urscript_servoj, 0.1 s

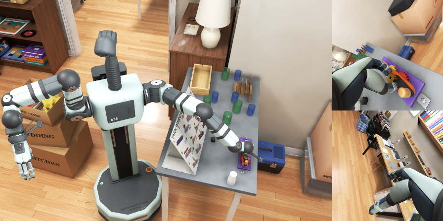R joints 157 -9 -81 109 -76 -27 -11, 382 -411 406, 0 0 -100, 100 0 0, 81, tips 13 -10 103, 18 89 104, 3 90 105, -11 90 102. L joints 105 27 -19 57 38 -47 73, 422 619 71, 0 1 -100, 68 -73 -1, 28, tips 13 -19 104, 20 -60 105, 5 -60 105, -8 -34 55. Torso joints 755. Base. Camera 1174 -143 1382, -66 25 -71, 33 94 1
servoj([2.7412, -0.1492, -1.4138, 1.8966, -1.3268, -0.4643, -0.1919]) # right
rq_move(0) # right
set_thumb([0.013, -0.010, 0.103]) # right
set_index([0.018, 0.089, 0.104]) # right
set_middle([0.003, 0.090, 0.105]) # right
set_ring([-0.011, 0.090, 0.102]) # right
servoj([1.8277, 0.4749, -0.3315, 0.9951, 0.6670, -0.8274, 1.2796]) # left
rq_move(165) # left
set_thumb([0.013, -0.019, 0.104]) # left
set_index([0.020, -0.060, 0.105]) # left
set_middle([0.005, -0.060, 0.105]) # left
set_ring([-0.008, -0.034, 0.055]) # left
set_torso([0.755])
set_base([0.000, 0.000, 0.0000])

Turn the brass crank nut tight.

servoj([2.7405, -0.1489, -1.4131, 1.8956, -1.3265, -0.4639, -0.1912]) # right
servoj([1.8269, 0.4754, -0.3330, 0.9937, 0.6652, -0.8269, 1.2776]) # left
rq_move(189) # left
set_thumb([0.013, -0.023, 0.104]) # left
set_index([0.020, -0.056, 0.105]) # left
set_middle([0.005, -0.056, 0.105]) # left
set_base([0.000, 0.000, -0.0003])
